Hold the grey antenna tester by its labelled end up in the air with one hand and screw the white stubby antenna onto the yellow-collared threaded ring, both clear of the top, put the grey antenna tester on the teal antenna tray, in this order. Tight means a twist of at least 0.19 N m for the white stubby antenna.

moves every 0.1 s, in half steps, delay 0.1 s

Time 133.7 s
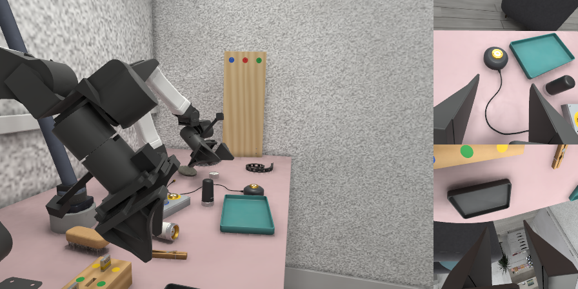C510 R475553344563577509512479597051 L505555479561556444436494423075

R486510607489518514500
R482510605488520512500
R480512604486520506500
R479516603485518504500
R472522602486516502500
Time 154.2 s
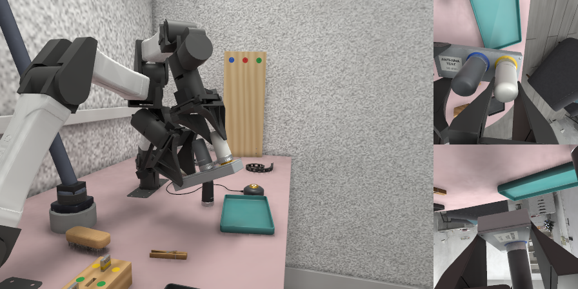C510 R479552417577555469542493590064 L499528408534591477576459449032

hold
L504494502500500496500
hold
L502492501500500496511
L504496500
L506498501497492496500
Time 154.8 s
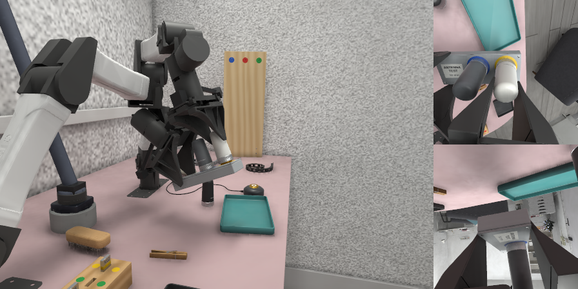C510 R479552417577555469542493591064 L498528408534591477572460444036

L504498500484456506500
L500498500469418518500
R514474498 L503498499460398523500
L504500500458392526500
L502502501458392526500
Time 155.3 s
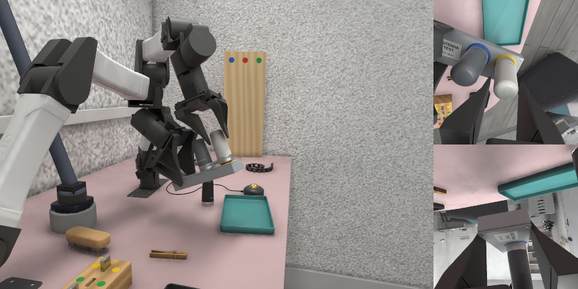C510 R479552417577555469542494591064 L499527408536591477592461490043

L500502500457392528500
L500500500457392528500
L500500500457390528500
L500500500457390528500
L498500499457392528500
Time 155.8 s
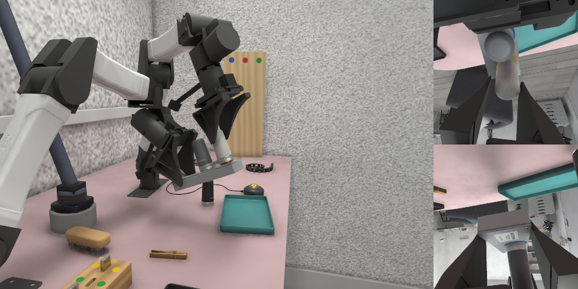C510 R479552417577555469541494591064 L499528408536590477561495579043

L500498500456390527500
L499496502456390527500
L500496500456392527500
L500496500456390527500
L501498498456392525500
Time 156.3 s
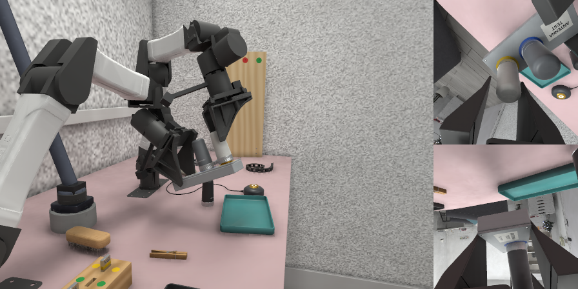C510 R479552417577555469541494591064 L499528408535591478470533589043

L500498500459398525500
L502498501472432517500
L502498501488472505500
L501498498496494500500
hold
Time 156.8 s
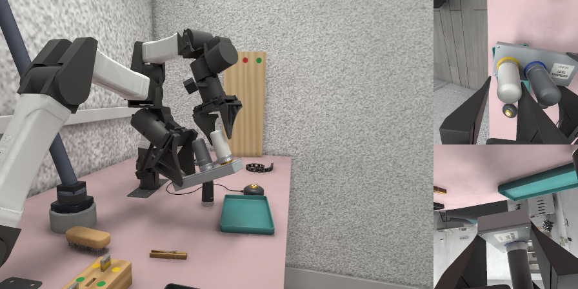C510 R479552417577555469541494591064 L499528408535591478418541539043

L498498499
L498498499498500499460
L493494501498500499460
L494490499500506496468
L495490502513542486500
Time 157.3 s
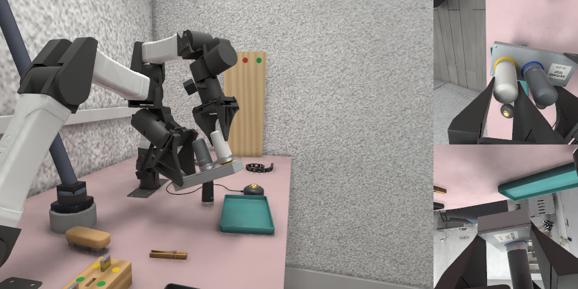C510 R479552417577555469541494591064 L499528409534591478417540539032

L495490502529582476500
L496490498538606472500
L497490496541612471500
L499490497541612471500
L499490497541612471500
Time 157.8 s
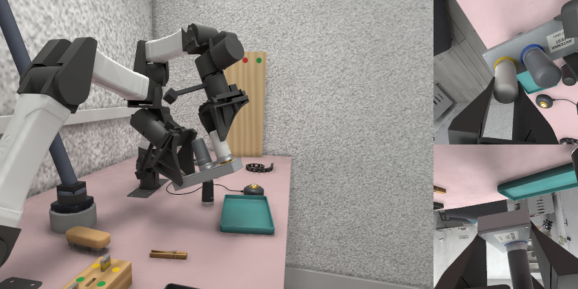C510 R479552417577555469541494591064 L498528409535591478466534588032

L497490496541612471500
L497490496540612473500
L496492498540610473500
L496492498542612474500
L496492498543610472500
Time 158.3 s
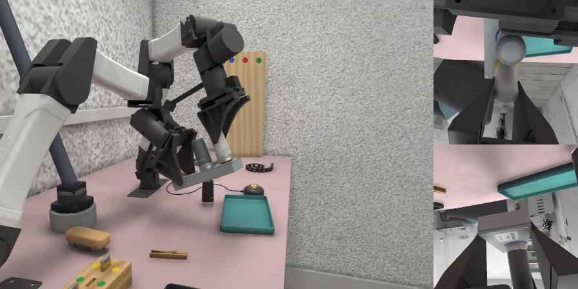C510 R479552417577555469541494591064 L499528409536591478558497581032

L496492498543612472500
L496492498543612472500
L496494500542610474500
L496494500542612474500
L496494500539604475500
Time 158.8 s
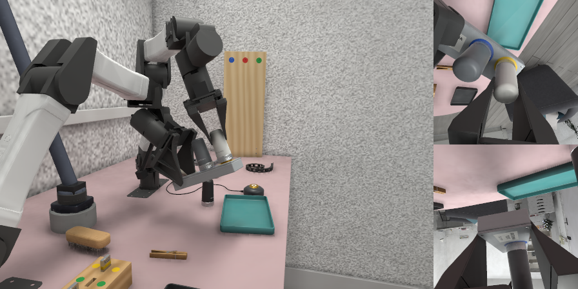C510 R479552417578555469541493591064 L499528409536591478592462494032

L496494500526570484500
hold
hold
hold
L495494502499504497511
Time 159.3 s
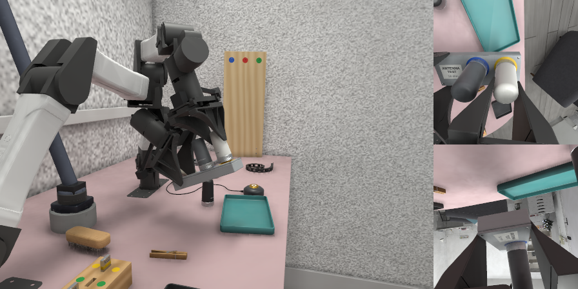C510 R479552417578555469541493591064 L499528409535591478573459445032

hold
hold
hold
L499496502491478505500
L499496502475438515500
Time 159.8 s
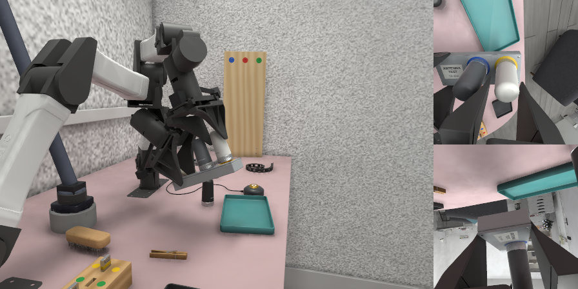C510 R479552417578555469541493591064 L498528409536591477572458445043

L499496497462408524500
L501500498457394528500
L502502501459392529500
L500502500459390529500
L500500500457390528500
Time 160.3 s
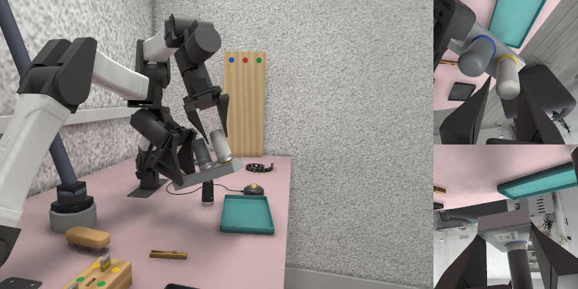C510 R479552417578555469541493591064 L498527409536590477593468520043

L500500500457392528500
L500500500457392528500
L499498502457390528500
L497498501456392525500
L497496501456392525500
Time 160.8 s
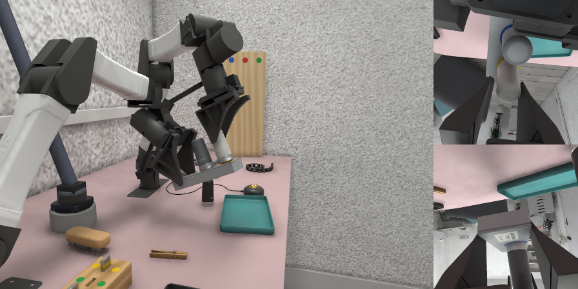C510 R479552417578555469541493591064 L498528409535591478536508593043

L498496499456392527500
L501498498456392527500
L501498498456390527500
L500498500456390527500
L502498501464414520500
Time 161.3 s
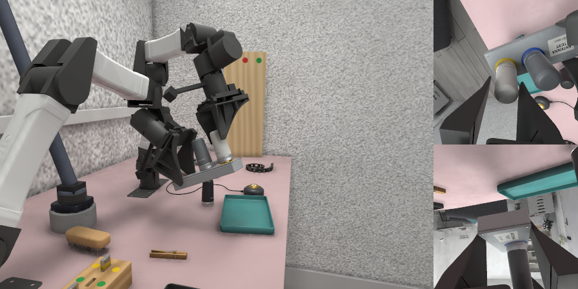C510 R479552417578555469541493591064 L498527409535591478444539573043

L503498504481454511500
L502498501
hold
hold
L497498501498500499460
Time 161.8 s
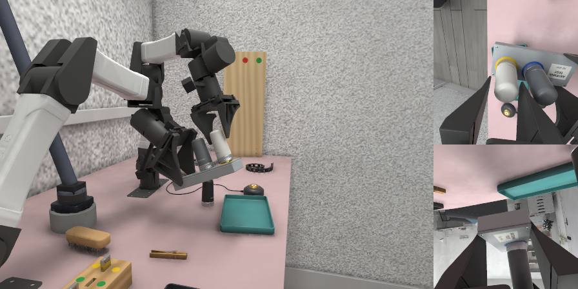C510 R479552417578555469541493591064 L498527409535591478418542539043

L496496500502506496460
L497498501517542488464
L497496501532582480500
L497496501542604474500
L497496501543610472500
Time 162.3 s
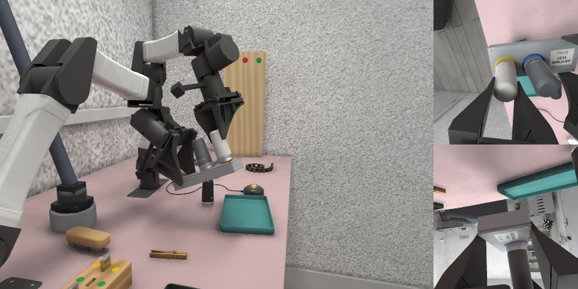C510 R479552417578555469541493591064 L498528409536591478441540570031

L497496501543612472500
L498496499544612473500
L498496499543610472500
L496496498543612472500
L496496498543612472500
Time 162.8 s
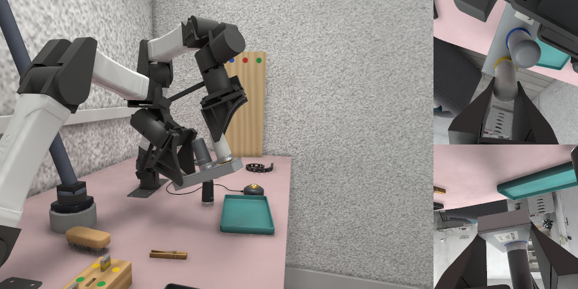C510 R479552417578555469541493591064 L498528409536591478533510594031

L496496500544612473500
L496496500544612473500
L496496500544610473500
L496496500544610473500
L496498500544610473500
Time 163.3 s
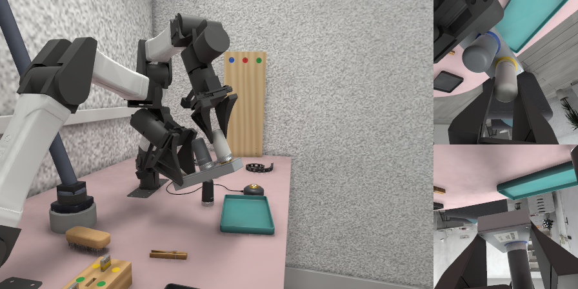C510 R480552417578555469542493591064 L498527409536591477592470524031

L496498500544608473500
L496498500542604474500
L495498502527568482500
L495500502512528490500
L496500500504506497500
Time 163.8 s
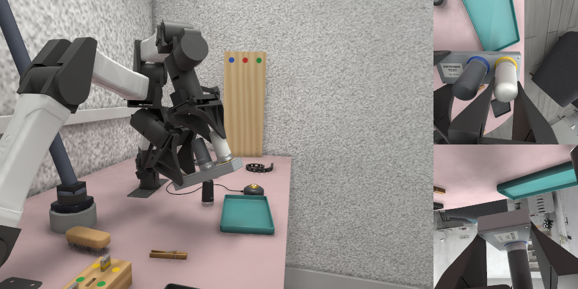C510 R479552417578555469542493591064 L498527409535591477573458446031

hold
hold
L497500501501500498512
hold
hold
hold
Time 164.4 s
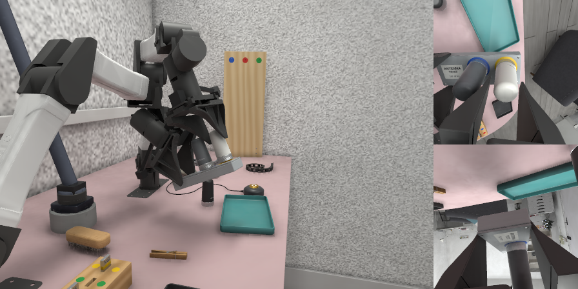C510 R479552417578555469541493591064 L498527409536591478572458445043

L497498501497494501500
L497498501484458510500
L498498499468420520500
L499498497459398525500
L500500500458392526500
L500502500458392526500
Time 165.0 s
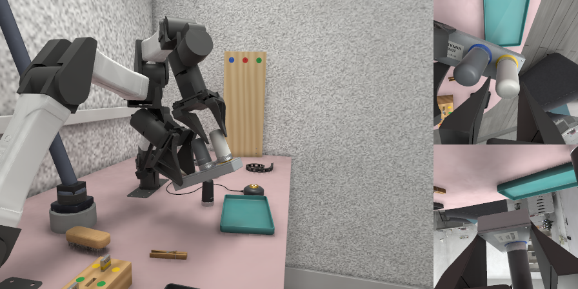C510 R479552417578555469541493591064 L498527409536591478592461490043

L500502500457392528500
L500502500456390527500
L500500500456392527500
L500500500456392527500
L500498500456392527500
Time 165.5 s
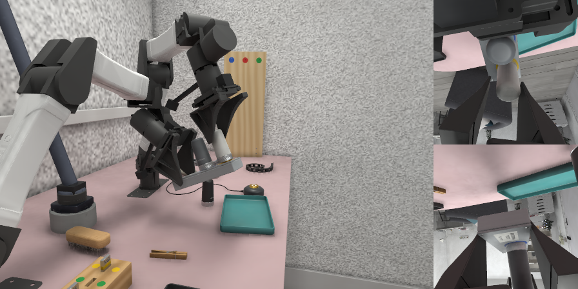C510 R479552417578555469541493591064 L498527409536591478561495579043

L498496499456390527500
L500496500456392525500
L500496500456392525500
L500498500456390525500
L501498498454390526500
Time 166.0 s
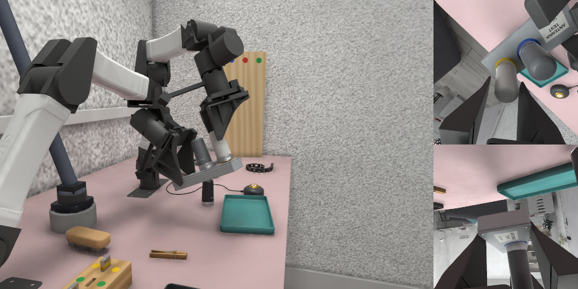C510 R479552417578555469541493591064 L498527409536591478470533590043

L501498498457398524500
L500498500472434515500
L502498501488472507500
hold
hold
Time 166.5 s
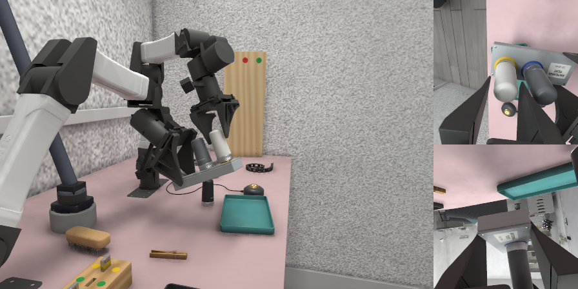C510 R479552417578555469541493591064 L498527409536591478418542539043

L497498501499500497460
L497496501500506496460
L497496501515542487461
L496498498533582478500
L496496498542604474500
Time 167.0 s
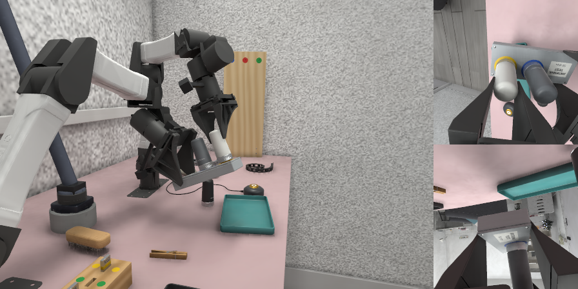C510 R479552417578555469541494591064 L498527410537590478423543548031

L498496499543610472500
L498496499543610472500
L498496499544610473500
L497496496544612473500
L496496498544612473500
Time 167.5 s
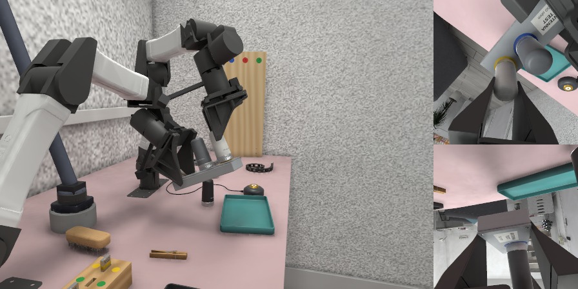C510 R479552417578555469541494591064 L498527410537590478504522597031

L496496498544610475500
L496496498544610473500
L496496498544612473500
L496496498546612474500
L496498498546610474500
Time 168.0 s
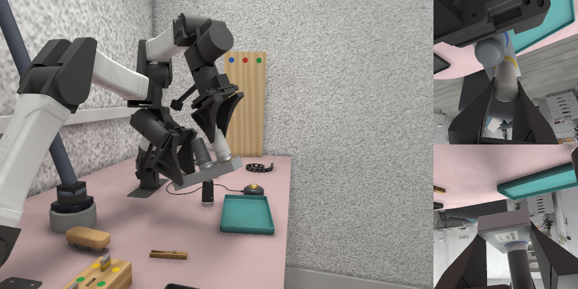C510 R479552417578555469541494591064 L498527410537590477583479552031

L496498500546610474500
L496498500544608475500
L496500500541602475500
L496500500528568483500
L497498501512530493500
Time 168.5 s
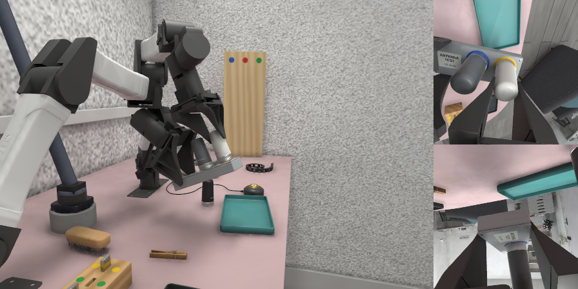C510 R479552417578555469541493591064 L498527409537590477579457457031

hold
hold
L496498500501502498512
hold
hold
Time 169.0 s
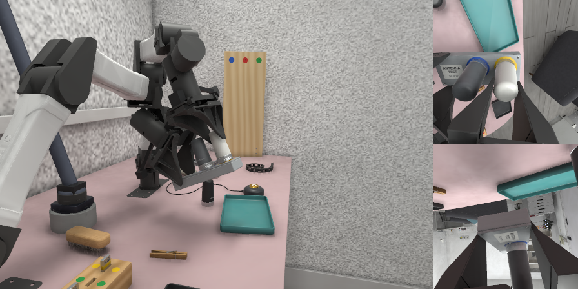C510 R479552417578555469541493591064 L498527409537590478572457445042

hold
L498498504497494501500
L498498504482460509500
L497496501466422519500
L500496500458398526500
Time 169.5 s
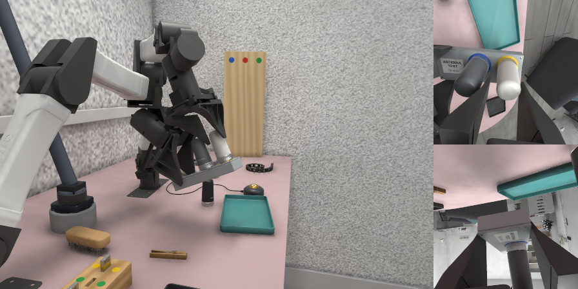C510 R479552417577555469541493591064 L497527409537590477582457462043

L502500501457392528500
L500502500457392528500
L500502500456392527500
L500500500456392527500
L500502500456392527500
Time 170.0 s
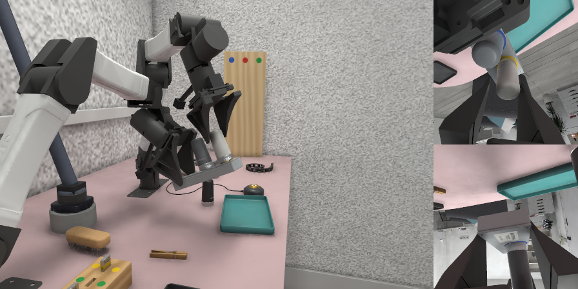C510 R479552417577555469541493591064 L498527409537590477580482558043

L500500500456392527500
L500498500456392527500
L500496500454392526500
L498496499454392526500
L498496499454392526500
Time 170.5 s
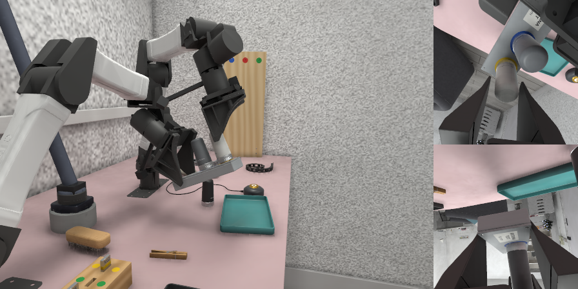C510 R479552417577555469541493591064 L498527409537590478499524597043

L500498500454392526500
L500498500454392526500
L500498500457398524500
L502498501472432515500
L502498501488472507500
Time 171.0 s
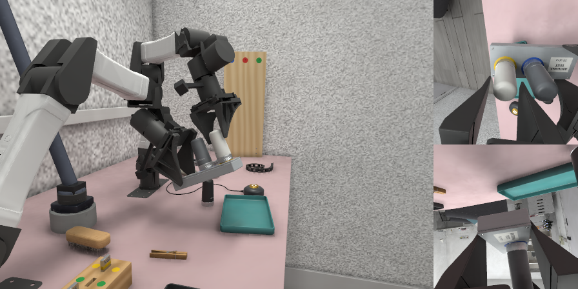C510 R479552417577555469541493591064 L497527410537590478421543544043

hold
hold
L497498496498500499460
L496498498502506496460
L496498498515542487460
